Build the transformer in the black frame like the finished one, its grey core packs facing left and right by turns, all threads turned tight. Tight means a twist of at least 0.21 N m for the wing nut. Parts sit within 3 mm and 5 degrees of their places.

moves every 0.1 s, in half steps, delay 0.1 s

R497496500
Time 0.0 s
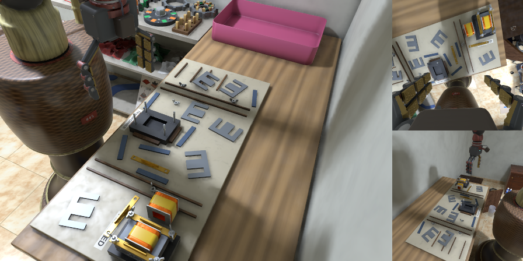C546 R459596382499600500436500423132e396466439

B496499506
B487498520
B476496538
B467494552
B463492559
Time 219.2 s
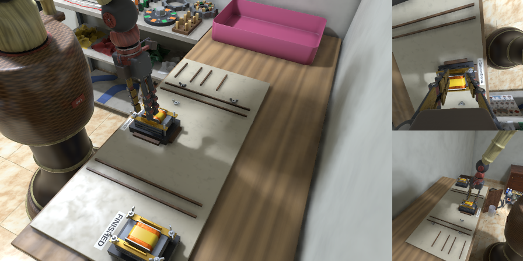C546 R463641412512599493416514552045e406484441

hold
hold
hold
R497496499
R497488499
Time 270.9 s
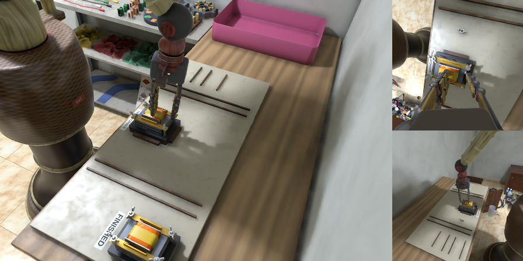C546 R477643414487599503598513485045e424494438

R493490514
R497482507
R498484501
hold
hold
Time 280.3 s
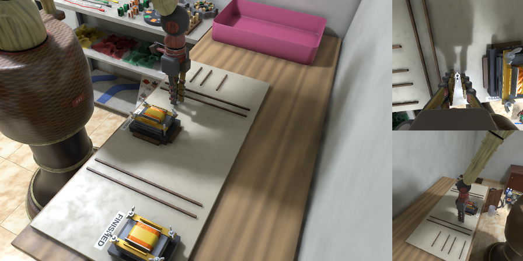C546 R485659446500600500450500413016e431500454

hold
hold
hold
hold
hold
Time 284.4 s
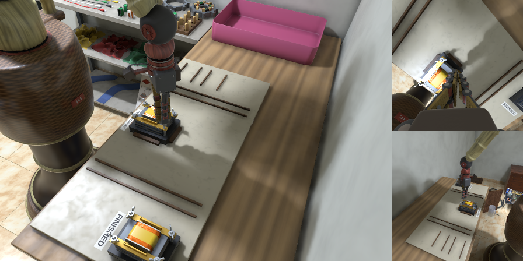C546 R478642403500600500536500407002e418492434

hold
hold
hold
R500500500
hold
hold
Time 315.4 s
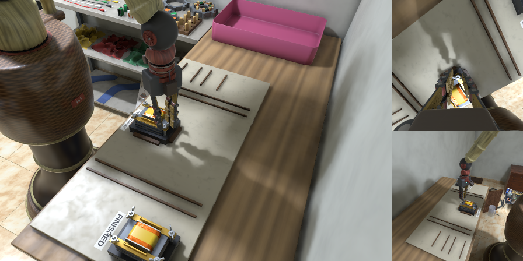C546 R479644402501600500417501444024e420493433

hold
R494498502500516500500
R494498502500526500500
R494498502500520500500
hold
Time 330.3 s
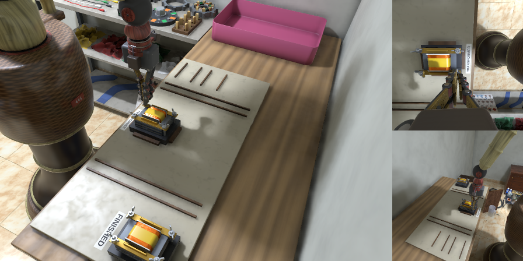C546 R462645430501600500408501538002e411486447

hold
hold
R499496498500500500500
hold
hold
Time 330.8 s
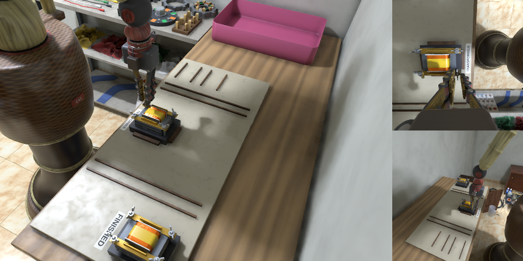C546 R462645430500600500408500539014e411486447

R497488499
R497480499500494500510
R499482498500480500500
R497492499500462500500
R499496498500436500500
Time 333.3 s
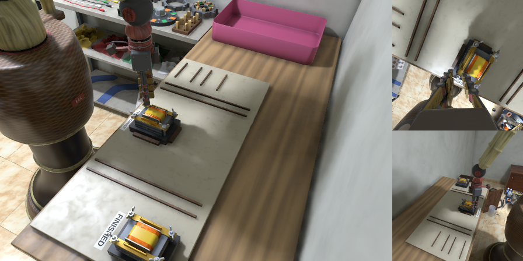C546 R463644429501600500505500400024e411486447

R495500496503542501500
R495502496502544499500
R496500498502544499500
R496500498500530500500
hold
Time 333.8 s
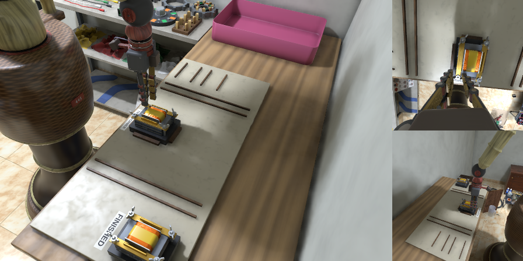C546 R463644428500600500470500405024e411486446

hold
hold
R496500498500518500500
R496500498500526500500
R496500498502522499500
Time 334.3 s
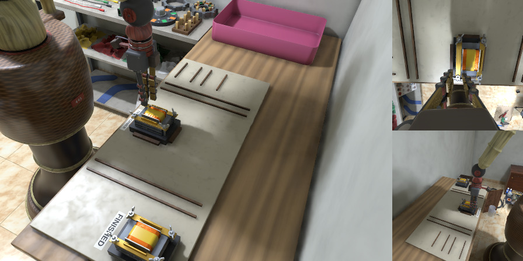C546 R463644428500600500463500407024e411486446

hold
hold
R494500499500518500500
R494500499500528500500
R494500499500522500500
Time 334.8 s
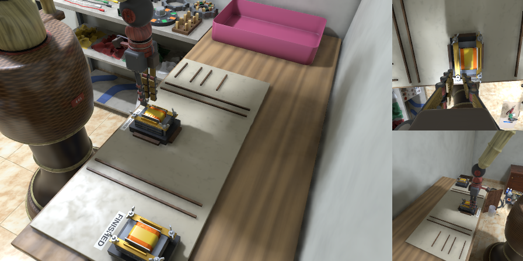C546 R463644428500600500454500411024e411486446

hold
hold
R494500499500518500500
R494500499500528500500
R494500499500524500500
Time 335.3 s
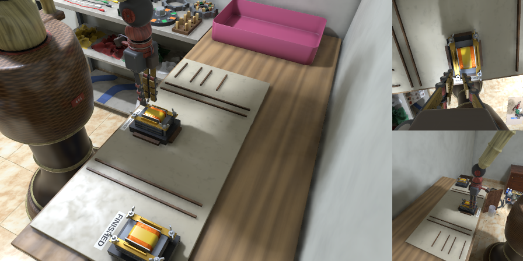C546 R463644428500600500445500416024e411486446

hold
hold
R494500499500520500500
R494500499500528500500
R494500499501524502500
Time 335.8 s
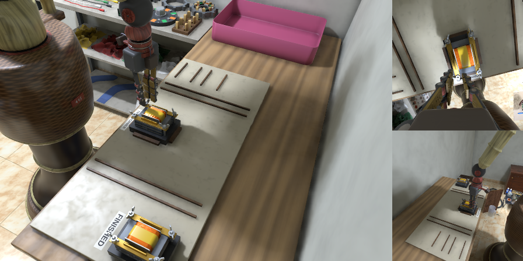C546 R463644428500600500436500423024e411486446

hold
hold
R494500499500520500500
R494500499500528500500
R494500499500524500500
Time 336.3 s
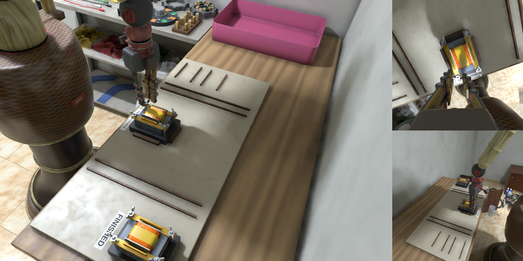C546 R462644428500600500429500430024e411486446

hold
hold
R496500501500490500503
R496500501500476500500
R497500499500482500500
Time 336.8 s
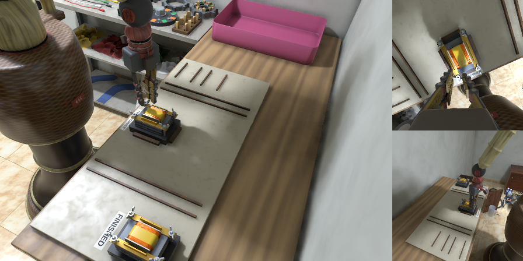C546 R462644428500600500427500432024e411486446

hold
hold
R497496499
hold
hold
R497488499500498500500
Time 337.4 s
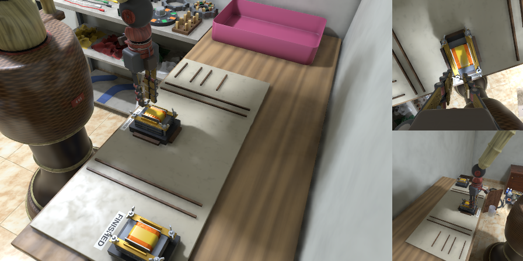C546 R462645428500600500433500426027e411486446

R496482498500492500497
R497484495500472500500
R494494492500450500500
R493498486500424500500
R490498482500402500500
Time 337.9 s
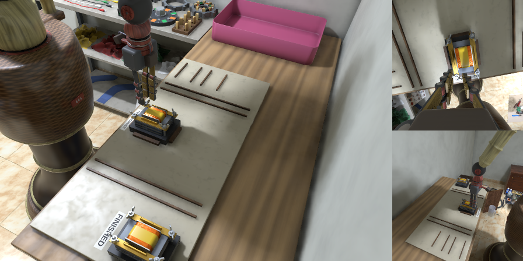C546 R462642427500600500449500414024e409485446

R489498481500390500500
R488498482500386500500
R488498482500386500500
R489496481499388498500
R489496481497388499500
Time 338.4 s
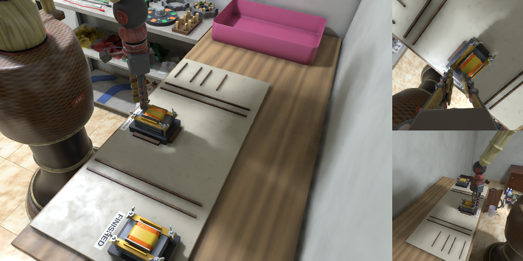C546 R460643422500600501544501410024e408485444

R488498482497386499500
R490498482500386500500
R490496482500388500500
R489496481498388501500
R488498482497390499500
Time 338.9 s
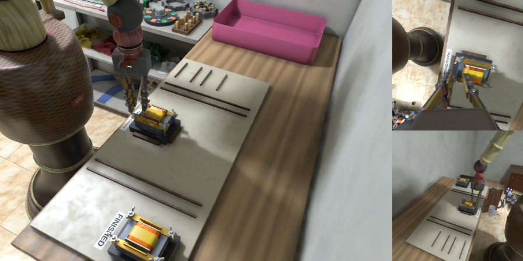C546 R458642417500600501600500493024e407485441

R490498485499402498500
R491498487500418500500
R495496489500442500500
R496496493500464500500
R496498498500484500500
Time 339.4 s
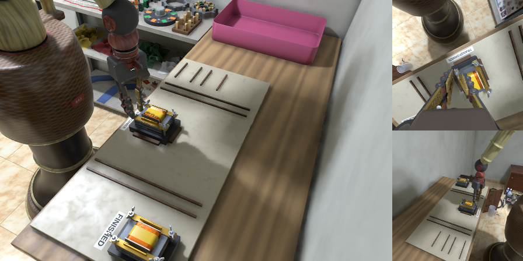C546 R456643414500600500573500568024e406485439

hold
hold
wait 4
R498500501500500500492
R498506501
R497508499
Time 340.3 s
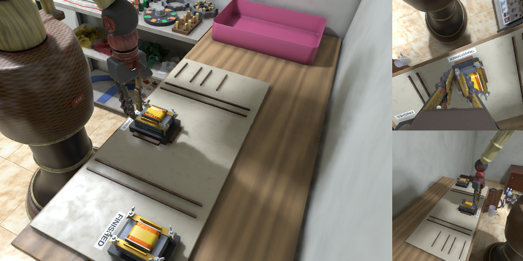C546 R456643413500600500568500573024e407485439

R497506499
hold
R497498499
R497496499500500500491
hold
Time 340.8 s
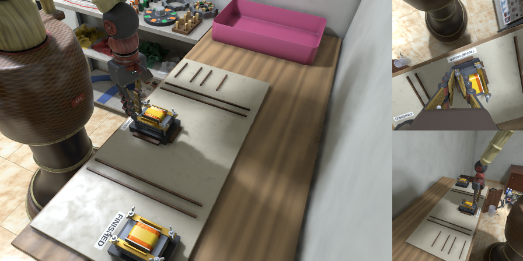C546 R456645413500600500568500573016e408486439

hold
hold
hold
hold
hold
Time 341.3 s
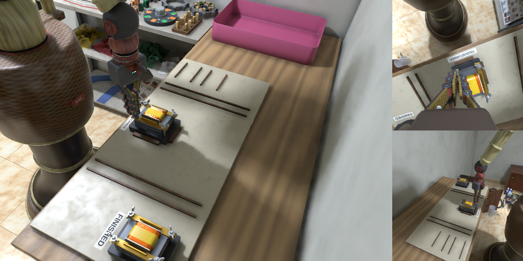C546 R455645413500600500568500573003e408486439

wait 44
R497500499
R497502499
hold
hold
hold
R497498499500504500500
hold
R497498499499506498500
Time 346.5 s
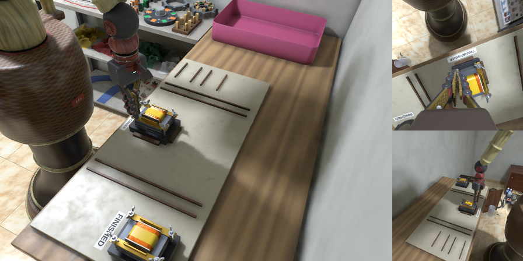C546 R455645413500600500569500572003e408486439

R497498499499512498500
R497498499500518500500
R497498499500526500500
R496498498500534500500
R496498498500544500500
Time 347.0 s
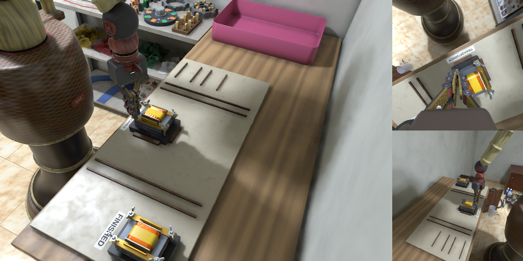C546 R455645413500600500578500562003e408486439

R494498499500552500500
R494498499500546500500
R494498499500542500500
R494498499500560500500
R492498498500584500500
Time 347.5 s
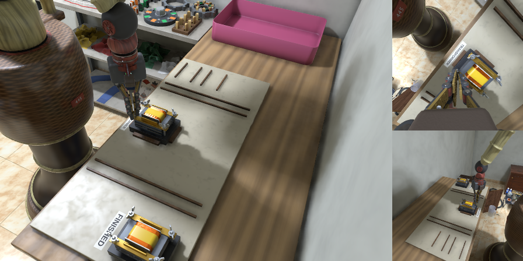C546 R455645413500600500597500526003e407486439

R491498501500598500500
R491500501502604499500
R491500501502606499500
R492500503500606500500
R493498504501608502500
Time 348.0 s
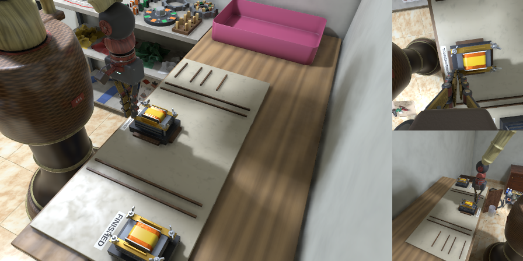C546 R454645413501600500581499441003e406485439

R493500504501608502500
R494500506500608500500
R497500507502606499500
R497500507502606499500
R499498506502608499500
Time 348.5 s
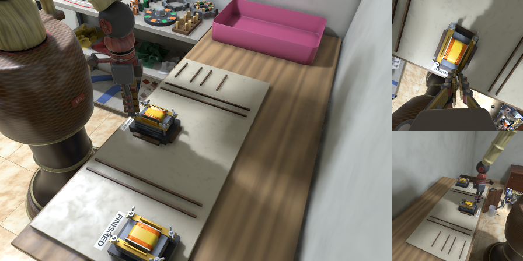C546 R453645414500600500495500400005e406485439

R499498506500608500500
R501498504500608500500
R502498503502606499500
R502498503502604499500
R501498502502592499500
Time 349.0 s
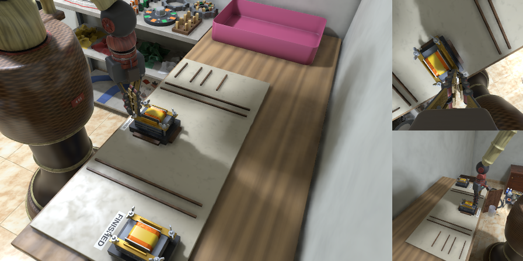C546 R454645416500600499414500449005e407485440

R501500502502576499500
R500500500500554500500
R499500498500534500500
R497500499500518500500
R497500499502506499495
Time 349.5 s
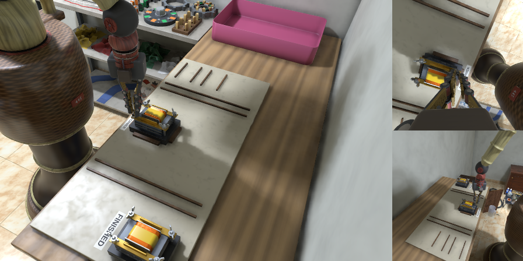C546 R455645416500600500400500507009e407486440

R497500499502502499495
R497500499500502500495
hold
hold
hold
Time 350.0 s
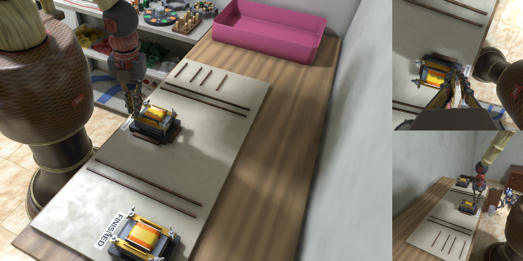C546 R455645416500600500400500509008e407486440

R496498498
hold
hold
R496498498500502500508
hold
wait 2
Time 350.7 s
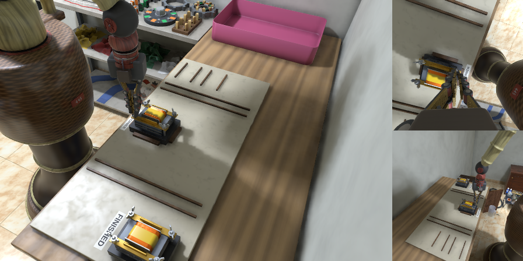C546 R455645416500600500400500509005e407486440

hold
hold
hold
hold
R497488499500498500500
R497480499500494500510
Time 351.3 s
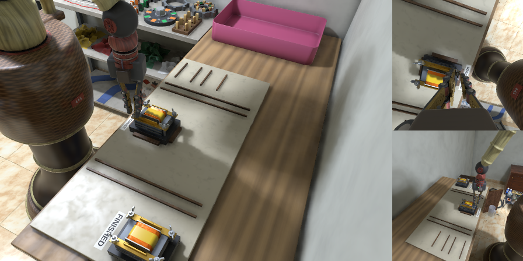C546 R454645416499600500401499510014e408486440

R499482498499478498500
R499490498500458500500
R500496500500432500500
R502498499500412500500
R499498498500400500500
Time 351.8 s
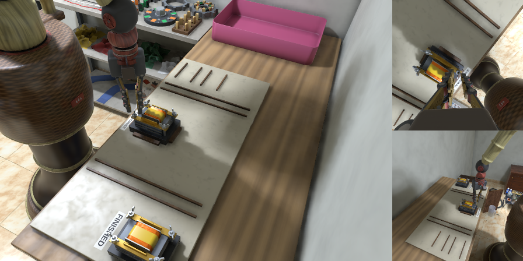C546 R455643416500600500404500471022e406484441

R499496498500396500500
R499496498500394500500
R501496497500394500500
R501498497500394500500
R499498498500398500500
